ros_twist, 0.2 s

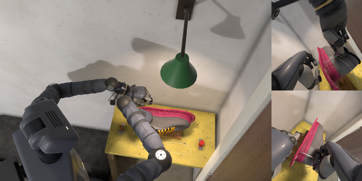R 497 99 203, 2 16 -99, 71 -70 -10, 0, tips 18 39 106, 20 51 107, 6 44 69, -10 41 61, -21 40 56. L 563 170 204, 38 -40 -84, -64 54 -55, 5, tips 18 -33 107, 18 -62 108, 6 -43 74, -10 -40 66, -22 -39 59. Base. Camera 119 -448 1487, 28 47 -83, 87 -50 1

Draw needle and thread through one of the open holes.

right_twist: {linear: {x: 0.028, y: 0.037, z: 0.000}, angular: {x: 0.00, y: 0.00, z: 0.00}}
right_gripper: {position: 0.001}
right_thumb: {thumb_x: 0.000, thumb_y: 0.000, thumb_z: 0.000}
right_index: {index_x: 0.000, index_y: 0.000, index_z: 0.000}
right_middle: {middle_x: 0.000, middle_y: 0.000, middle_z: 0.000}
right_ring: {ring_x: 0.000, ring_y: 0.000, ring_z: 0.000}
right_little: {little_x: 0.000, little_y: 0.000, little_z: 0.000}
left_twist: {linear: {x: 0.000, y: 0.000, z: 0.000}, angular: {x: 0.00, y: 0.00, z: 0.00}}
left_gripper: {position: 0.005}
left_thumb: {thumb_x: 0.000, thumb_y: 0.000, thumb_z: 0.000}
left_index: {index_x: 0.000, index_y: 0.000, index_z: 0.000}
left_middle: {middle_x: 0.000, middle_y: 0.000, middle_z: 0.000}
left_ring: {ring_x: 0.000, ring_y: 0.000, ring_z: 0.000}
left_little: {little_x: 0.000, little_y: 0.000, little_z: 0.000}
cmd_vel: {linear: {x: 0.000, y: 0.000}, angular: {z: 0.00}}
